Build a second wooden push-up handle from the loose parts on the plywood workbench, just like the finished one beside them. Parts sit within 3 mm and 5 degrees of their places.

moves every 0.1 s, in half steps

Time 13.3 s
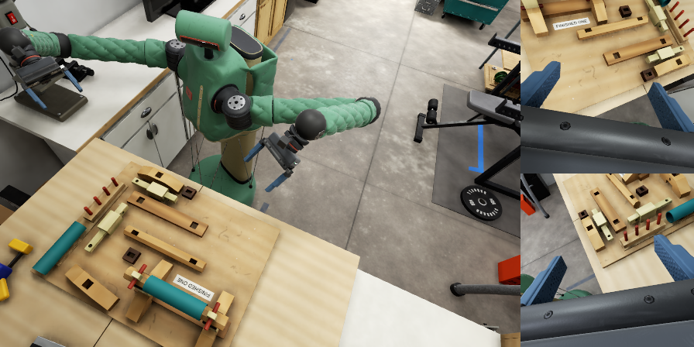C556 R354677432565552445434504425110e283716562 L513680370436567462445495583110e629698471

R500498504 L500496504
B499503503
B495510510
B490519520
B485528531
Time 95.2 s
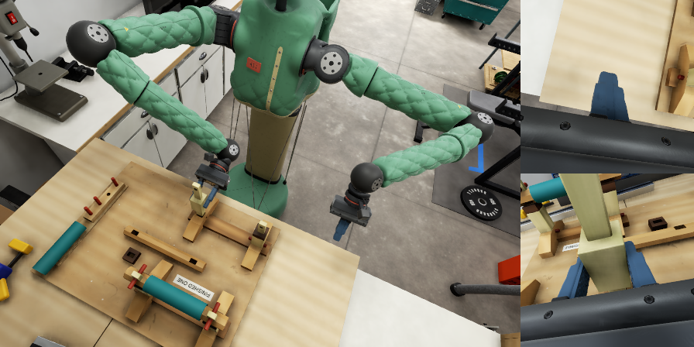C556 R467718362460525412409500541042e396622434 L579708332478582447408500539000e701665424

R500496504
hold
hold
R498502504
R498510504
R498512504
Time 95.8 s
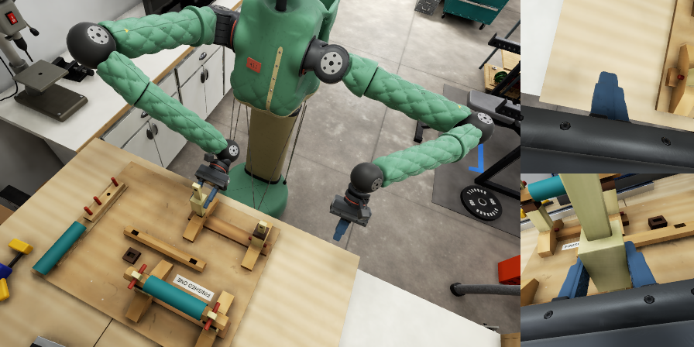C556 R467719362460525412409501541042e395623434 L578708332478582447408500539000e700665424

R500508504e507508491
R500506504e509502491
R500506504e513502489
R500506504502500498500e509504493
hold
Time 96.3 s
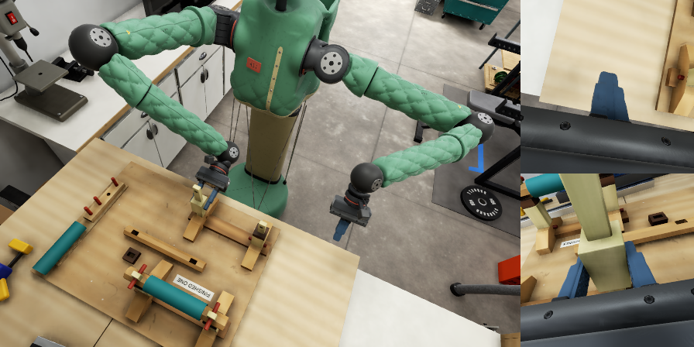C556 R467721362460525412409501541042e397624433 L578708332478582447408500539000e701665424

R498496504
hold
hold
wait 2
R498496504
hold
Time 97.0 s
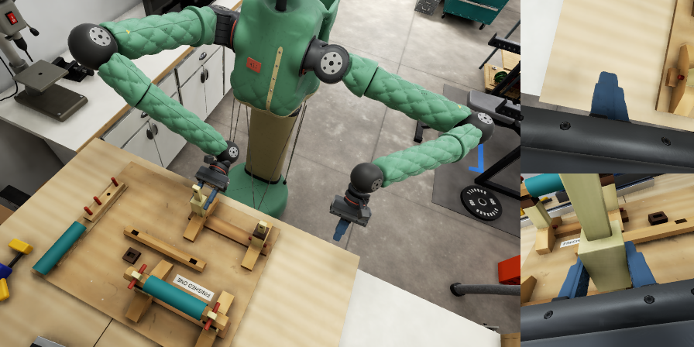C556 R467721362460526412409501541042e397623433 L578708332478582447408500539000e701665424

hold
R498512504e519500486
R498526502e534496477
R500528502500498502500e540496476
R500522502e534498479
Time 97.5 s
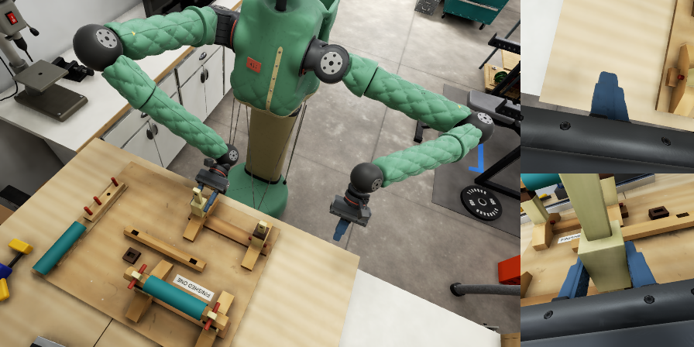C556 R467726362461525411409500540042e401622431 L578708332478582447408500539000e701665424

R500514504e524502484
R500508504e517506488
R498508504e511508491
R498506504e507508493
R498502504e509508493
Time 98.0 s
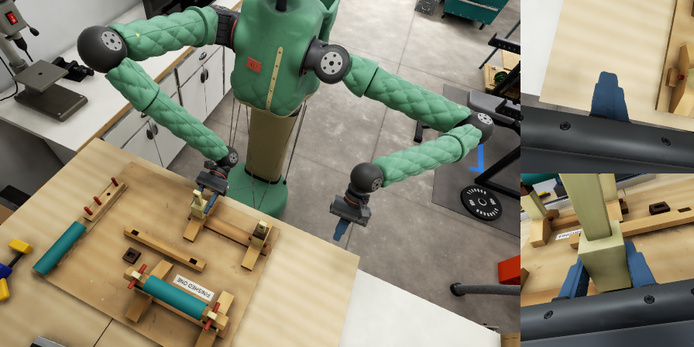C556 R467729362461525411409501540042e404622429 L578708332478582447408500539000e700665424

Re507506495
hold
hold
R500506504e513506489
R500512504e519508486
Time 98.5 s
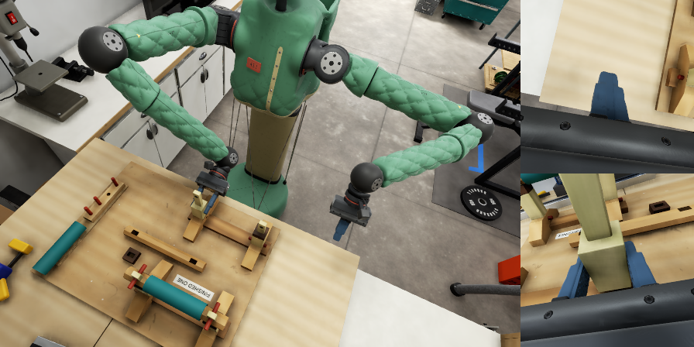C556 R467730362461525411408501540042e405622428 L578708332478582447408500539000e700665424

R500512504e515508487
R500506504500500500516e511506491
R498500504
hold
hold
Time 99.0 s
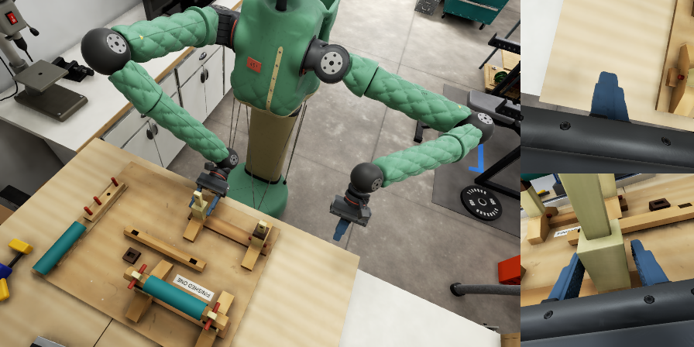C556 R467731362461525411408500540058e407622427 L578708332478582447408500539000e700665424

R499496506
R509490527
R521482552e511498495
R524478569504498502500e512488497
R517478570507496507500e512478501
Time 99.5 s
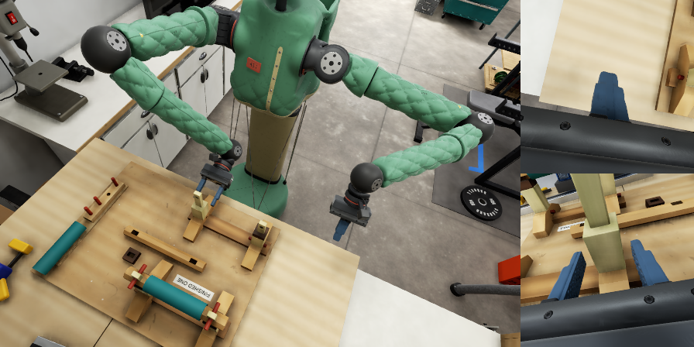C556 R471728372462527412408499539058e408620427 L578708332478582447408500539000e701665424

R495488548515490511500e503464512
R474496524522484518500
R459500510528482521500
R457502510528482521500
R457502508528482521500e464466539
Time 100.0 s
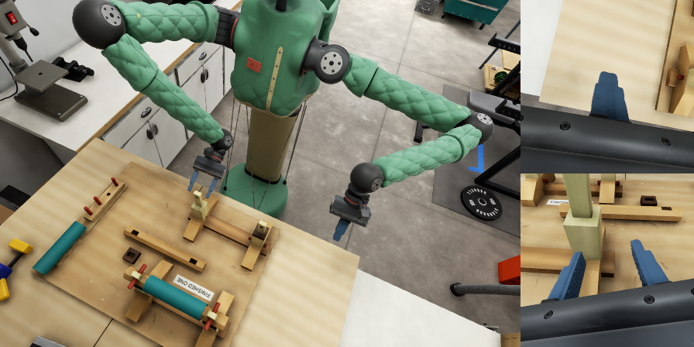C556 R464728377469539413406477523058e406607434 L578708332478582447408500539000e700665424

R457500510528482521478e435494548
R457502512530482521500e416510556
R455502512528482521500e420516557
R455500512528482521500e428516555
R457500510528482523500e433516552
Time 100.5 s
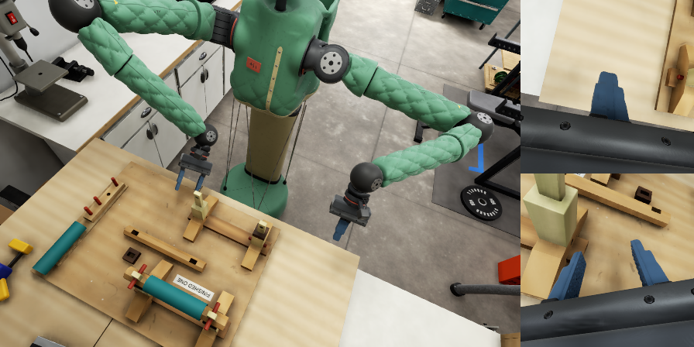C556 R452729379473555421410456500058e387607449 L578708332478582447408500539000e700665424

R457500512528482523500e437518552
R455502512528482521500e443518551
R455500512526482521500e447518549
R453498512526482521500e453518546
R451500513528482523500e456520544
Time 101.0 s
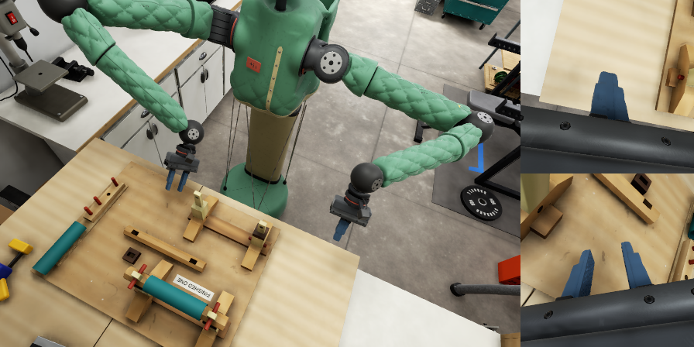C556 R441730382473568432422443474036e372610463 L578708332478582447408500539000e701665424

R451500513528482521500e462522541
R453500514530480521500e464526537
R453500514528482521500e467526533
R451498513528482523500e469532529
R451500513528482523500e471536525
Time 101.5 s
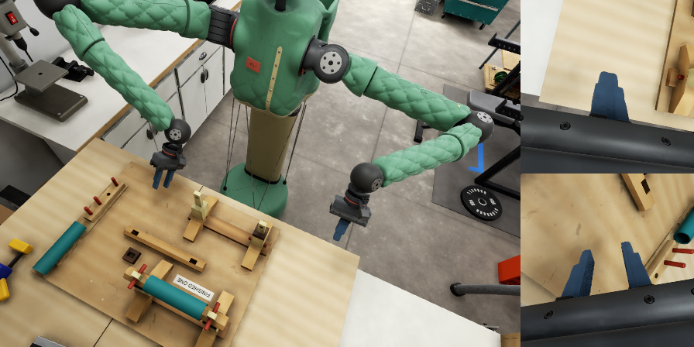C556 R429730384469578446440440447036e361616475 L578708332478582447408500539000e701665424

R451498513528480523500e471536525
R451500513528482521500e474540522
R451500513528482521500e476544518
R453498514528482521500e476548516
R451498513528482523500e481538512
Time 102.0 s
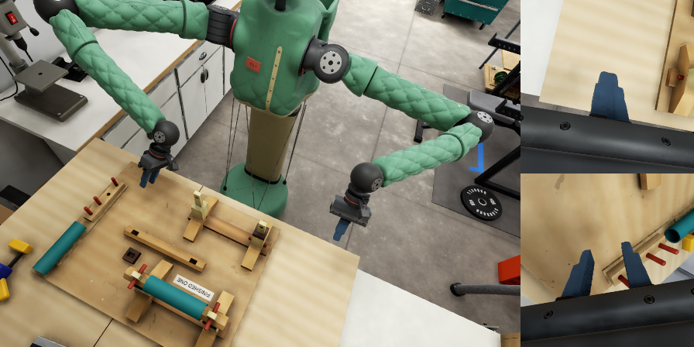C556 R416731387461583461462447424036e354626483 L578708332478582447408500539000e701665424

R451498513528482523500e490532503
R451496513528482523500e494526499
R453496514526482521500
R453496514528482521500e505500490
R451494511528482523500e501510492
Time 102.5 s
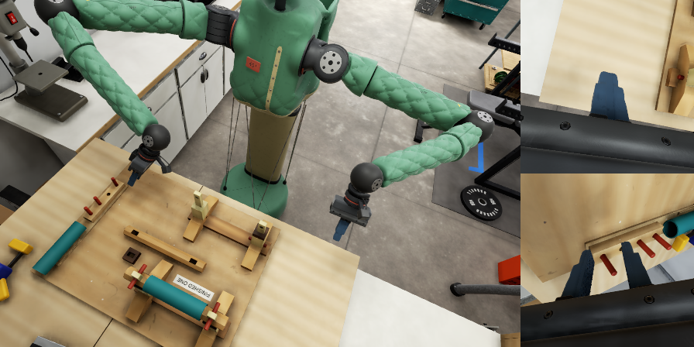C556 R404730390450583474485463408036e351629486 L578708332478582447408500539000e701664424

R453496514528482523500e501514490
R451496513528482521500e505502488
R451494511528482521500e501510492
R453494512528482523500e501520488
R454496514526482523500e505510484
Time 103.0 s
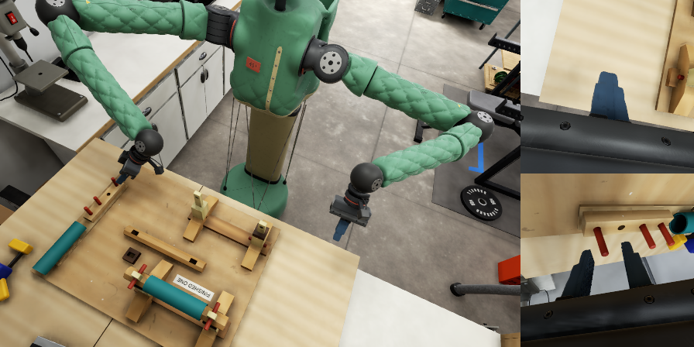C556 R392730392438577486506486401036e351632486 L578708332478582447408500539000e701664424

R459494510524484520500
R467494509519488516500e507496485
R477496508513492511500e503510488
R487498505508496505500e501514490
hold
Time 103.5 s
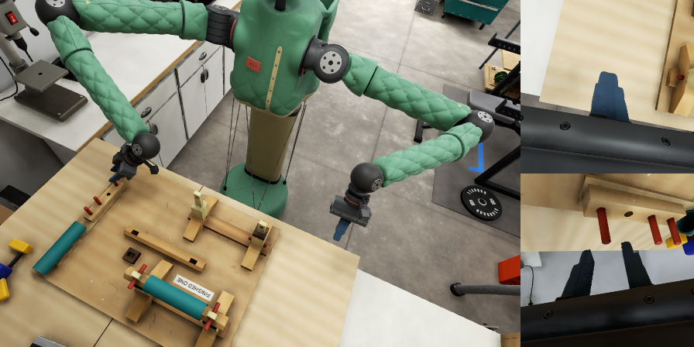C556 R386729393431572490515500401036e351632486 L578708332478582447408500539000e701664424

hold
hold
R496508502
R492520501498498502500
R490524501
R492518501
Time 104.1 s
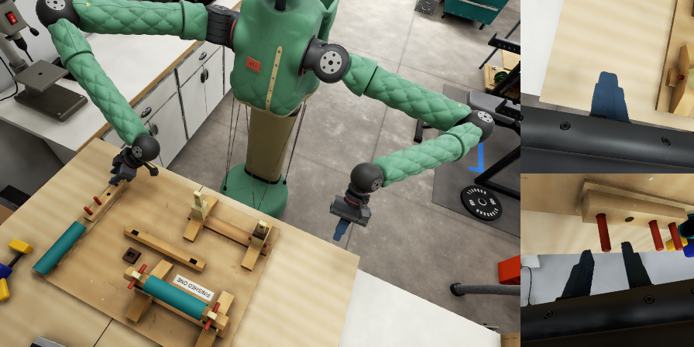C556 R385733393431572489516500401036e351633485 L578708332478582447408500539000e701664424

R494510503
R498504504
hold
R500498504500500500464
hold
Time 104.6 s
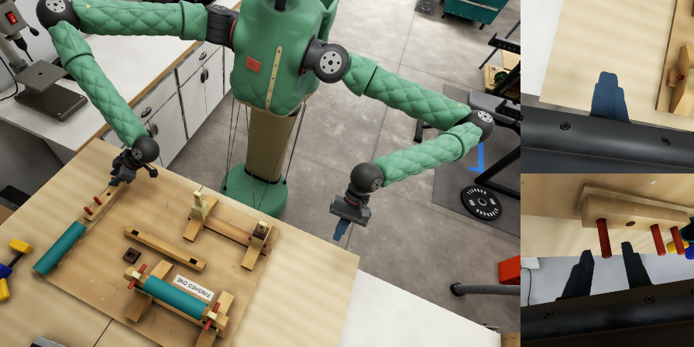C556 R384734393431571489516500401036e351634485 L578708332478582447408500539000e701664424

hold
hold
R498494504 L494496503
R498476504 L471490507
R500458502498500498500 L445486511
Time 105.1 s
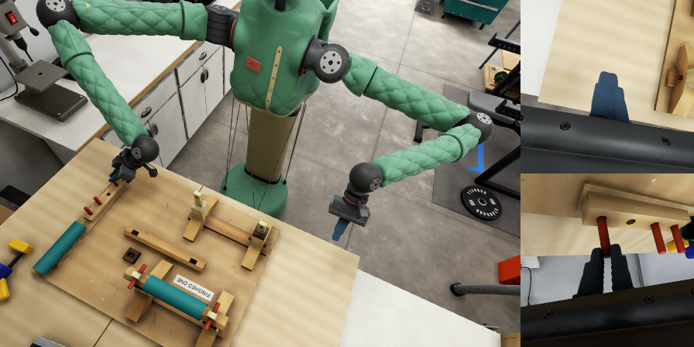C556 R384733393431571489516500401011e350634486 L576708333478582447408500539000e700667422

R506456501499502490500 L418480512500500498500
R510466501498506482500 L400476513502500498500
R520478498497508472500 L392476514
R528486497495510463500 L390476516502500498500
R537490495494510461500e493512513 L394476516
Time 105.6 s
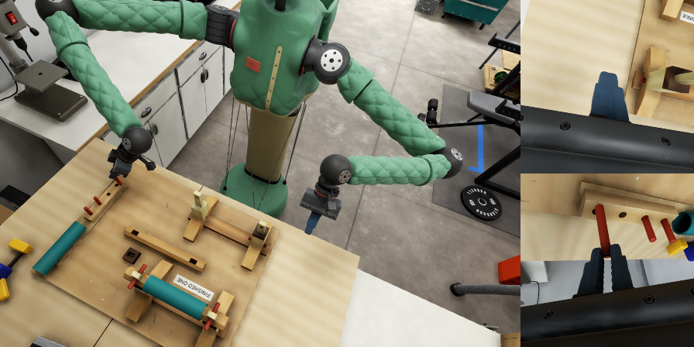C556 R388726392445583490510495401011e348633492 L552703335479583449408500539000e679691401

R543490494494512461500 L394474516502500500500e380558410
R551490491494512461500 L394474518502500500500
R555494489494510461500 L400476517502498498500
R561498488494510461500 L404482515
R562500486496510461500 L418490512
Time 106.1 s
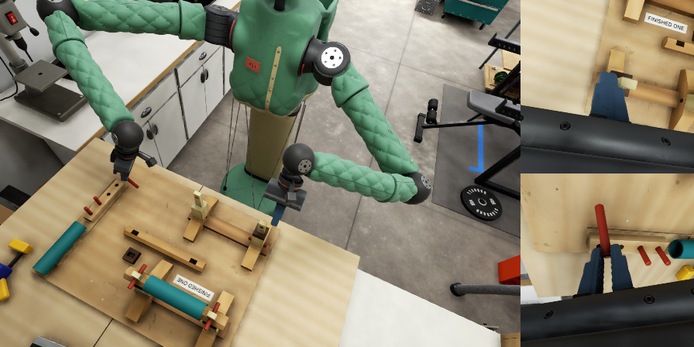C556 R401724389475596490497489401011e346637495 L526698338480584450408501538000e651702381

R564502484496512461500 L449508509
R566504484494512459500e499528490 L481524506
R568504484494510461500e499532488 L502524504
R570506485494510461500e499542486 L506516505
R568510484494512461500e499548486
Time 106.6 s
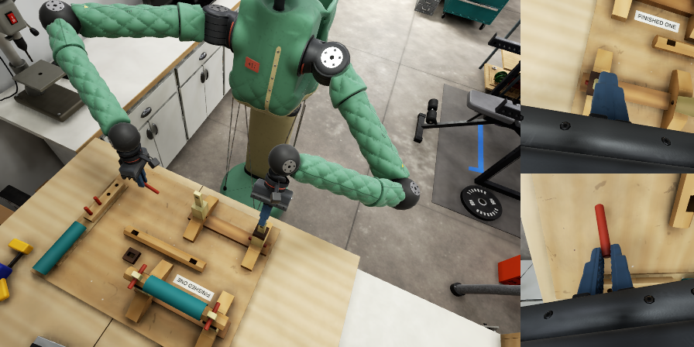C556 R418726384507599487483488402011e345644495 L519701340480584450408501538000e645705379

R564516482494512461500e499546488
R560520482494510461500
R558522481494510461500
R556526485496512461500
R553528487496512461500
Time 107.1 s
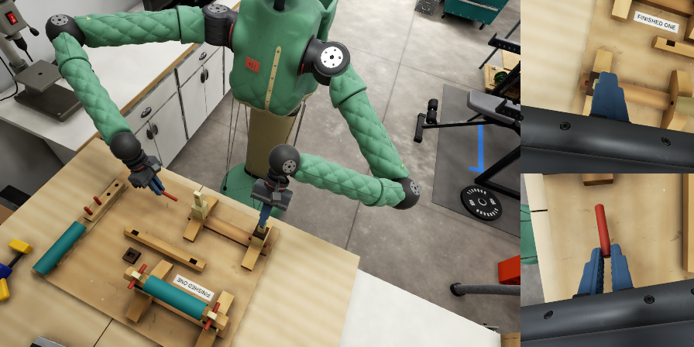C556 R433731379538590480470492405011e344656494 L519701339480584450408500538000e645706379

R545532488494510461500
R541534490494510461500
R535538491493510463500
R531538491495510469500e504564500
R531534489496506480500e509548485 L502506500
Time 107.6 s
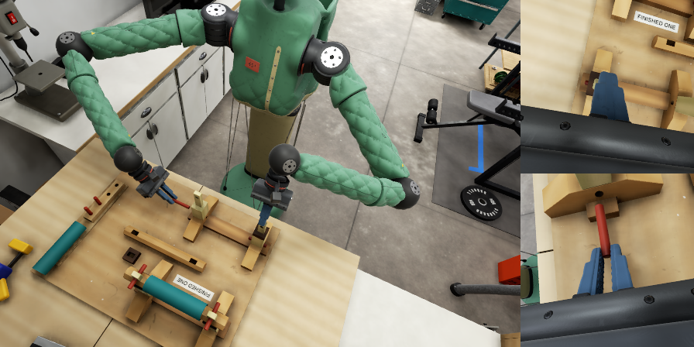C556 R443741376562573472460499408011e344672497 L519701340480584450408500538000e645706379

R533526489499502490500
R525514494
R512504499
hold
hold
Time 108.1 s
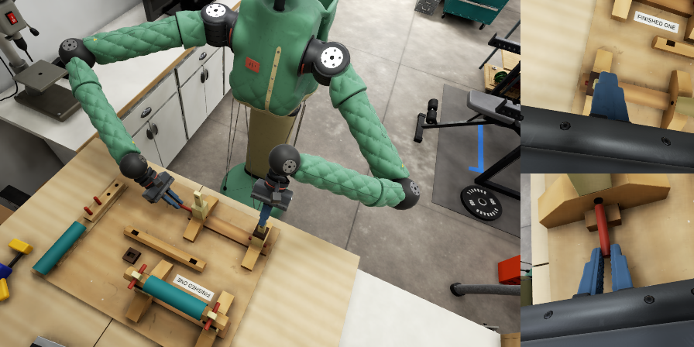C556 R447745374565570471459500409011e345676494 L519701339480584450408500538000e645706379

hold
hold
R502498500
hold
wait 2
R506496499498500500500
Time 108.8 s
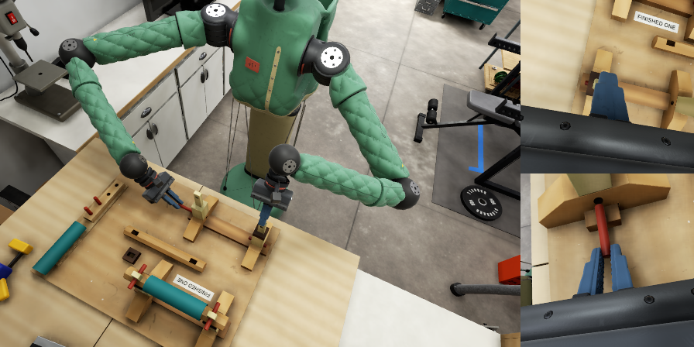C556 R447745374565570471459500409011e345676494 L519701340480584450408500538000e645706379

R513494495
R515496495
R513496495
R512498497
R512496497
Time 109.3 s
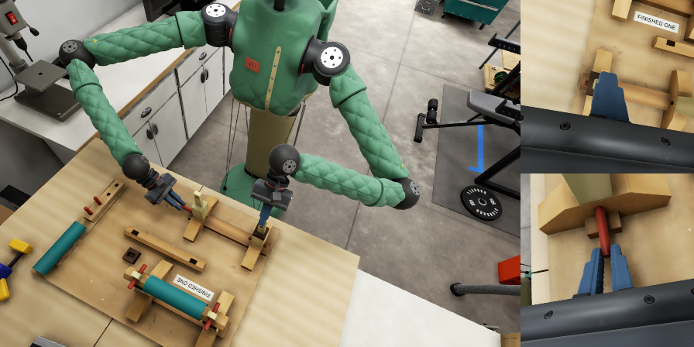C556 R450745372566569470459500409011e346676491 L519701339480584450408500538000e645706379

R512496497
R510496497
R508498499
hold
hold
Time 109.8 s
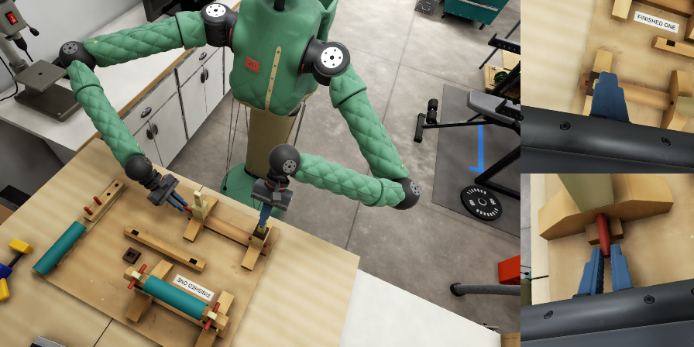C556 R452745372566569470459500409011e347676490 L519701339480584450408500538000e645706379

hold
R512496497
R523498492
R531498489
R531498489
R531496489
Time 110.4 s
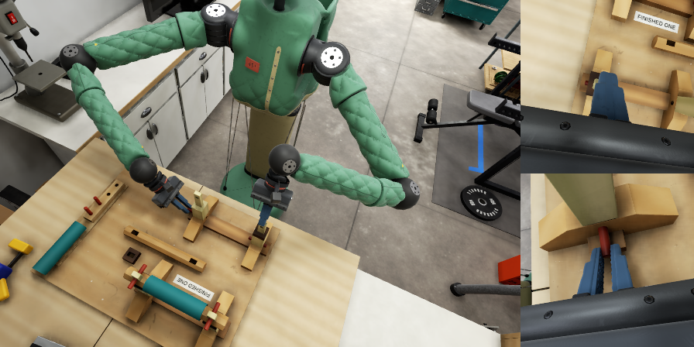C556 R457745369566569470459500409011e349676485 L519701339480584450408500538000e645706379

R527496491e515500467
R521496494
R512498497
R506500501
R504498500500500500510
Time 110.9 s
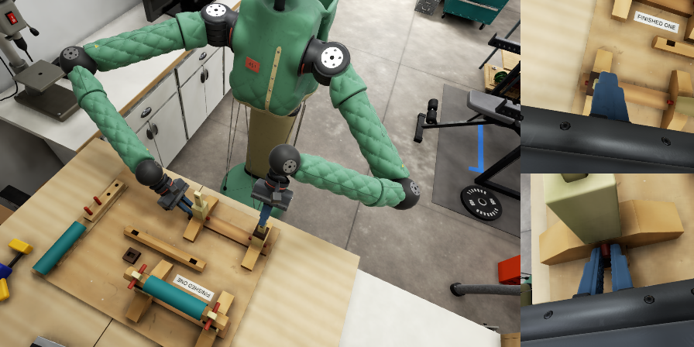C556 R462745367566569470459500409011e350675481 L519701339480584450408500538000e645706379

hold
hold
hold
R498496504 L502504502
R479486512 L502492502
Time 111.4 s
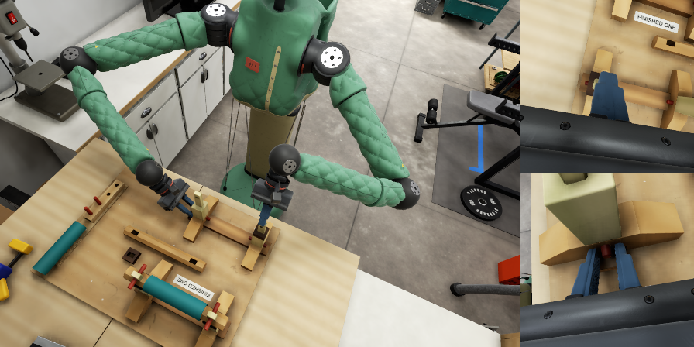C556 R462745367566569470459500409021e351675481 L519701340480584450408500538000e645706379

R458474520500502500500 L502480502
R455466512502516500500 L500470502
R466464499504528502500 L500470504
R475468484506534503500 L500482504
R476474476506536503540e506454482 L502492502
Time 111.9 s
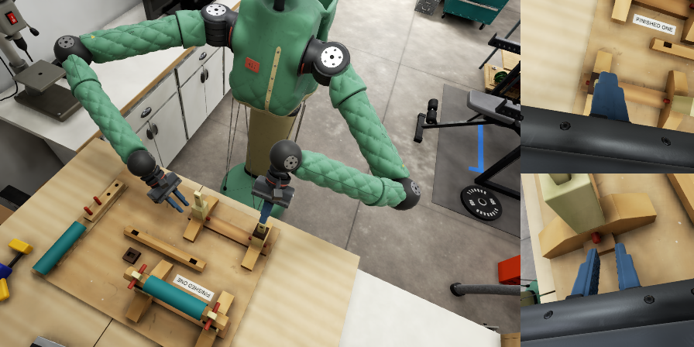C556 R453738368559571462445502417021e347667487 L519697340480584450408501538000e644704378

R473478467506540503540e508450477
R469480465506540503540
R465484463508540503529
R462482460506538503500
R458486460506538505500
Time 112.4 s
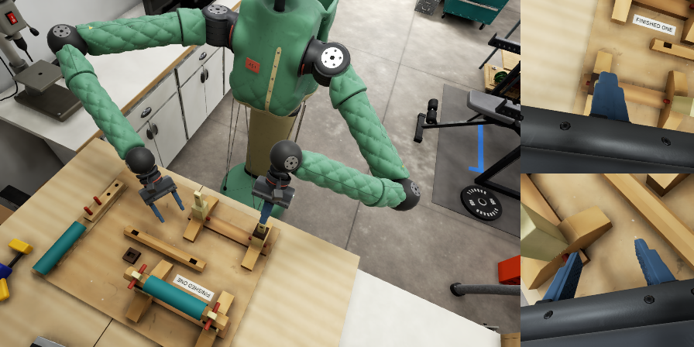C556 R444733357542575448420504441066e348656484 L519697339480584450408501538000e644704377

R458490460506538505500
R458492456508538503500e518492463
R456494456508538503500e518494463
R454496455506540503500e520496462
R454498455506540503500
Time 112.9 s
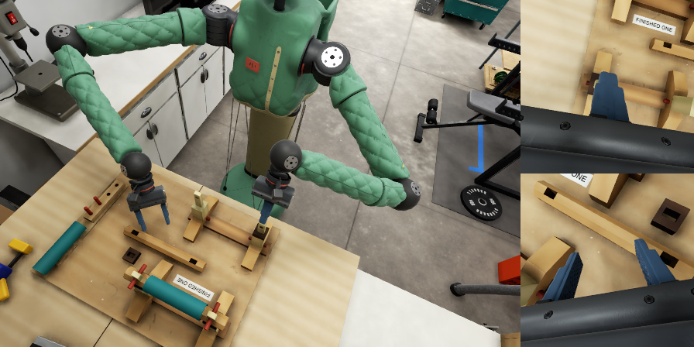C556 R433732346522579442404505471066e351653478 L519697339480584450408501538000e644704377

R456502458506540503500
R457500462506538503500
R459506464506538505500
R461506468506538505500
R467508471506538503500e531506449
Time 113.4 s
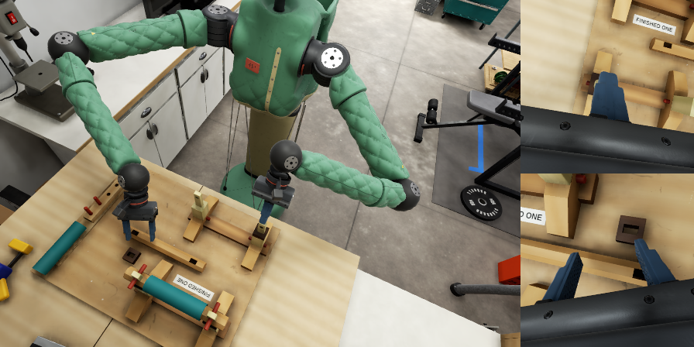C556 R422734335500582443400503505066e356654470 L519697339480584450408501538000e644704377

R468508475506538503500e533504447
R474510481506538505500e533508449
R477514488506538503500e533510453
R485512493506530503500e528514460
R488506497504520502500e523510468
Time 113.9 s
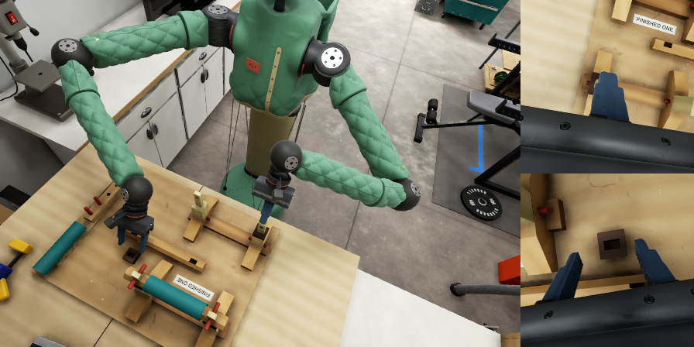C556 R416738330481585451407500536066e362655461 L520697339480584450408501538000e644704377

R494498499502510502500
hold
hold
hold
hold
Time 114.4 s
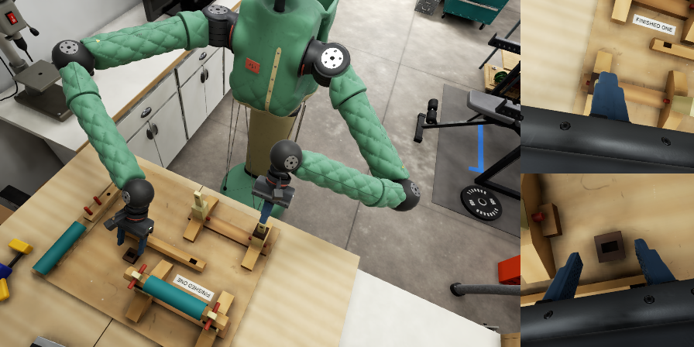C556 R415738329478585453409499540066e363654459 L520697339480584450408501538000e644704377

hold
hold
R498498504
hold
R498498504
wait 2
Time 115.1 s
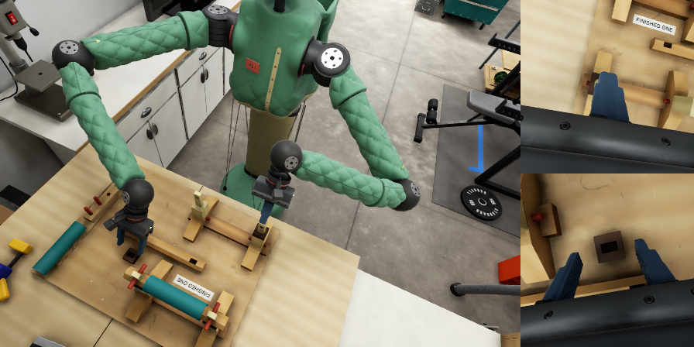C556 R415738329478585453408499540066e363654459 L520697339480584450408501538000e644704377

R498516502498500498500
R496534500
R492546497
R493542493500502498500
R493536493
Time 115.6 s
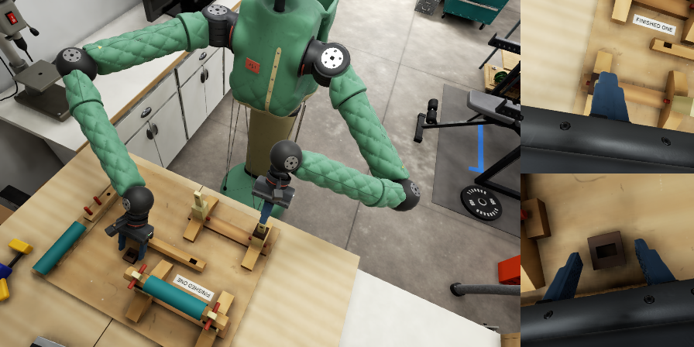C556 R414747328479586453409501541066e363660458 L519697339480584450408501538000e644704377

R495524493
R496512496
hold
hold
R500496504498500500460
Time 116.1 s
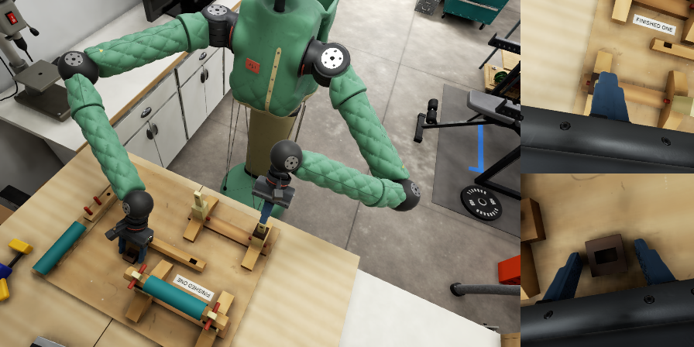C556 R413750326479586453409501541066e364662457 L520697339480584450408500538000e644704377

R500498504500500500460
R500498504500500500460
R500498502500500500460
R500496504500500500490
R500496504500500500490
R500492504500500500490e509500489
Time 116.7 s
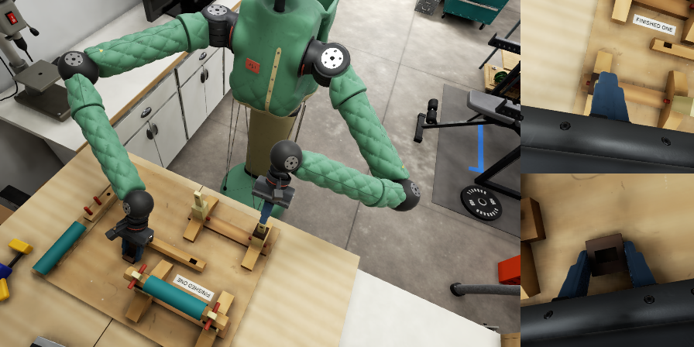C556 R413750326479586453409500541041e364662457 L520697339480584450408500538000e644704377

R500468504e507488491
R502436504e505474494
R507406509e502464498
R515392515e500454504
R524384520e502454502
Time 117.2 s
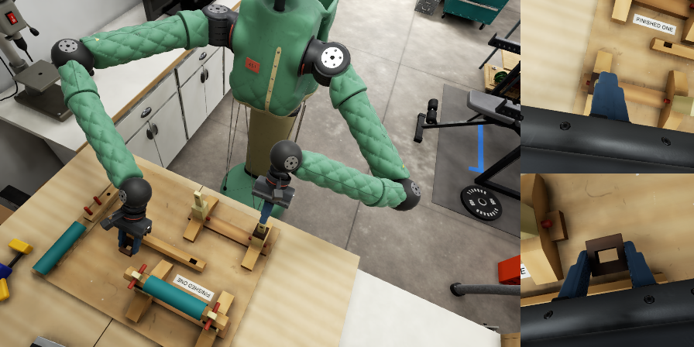C556 R416731328479585452409501541041e363653459 L520697339480584450408500538000e644704378

R530386523e504448502
R539394530500500500500
R547400537
R556408541
R564416546e513460493
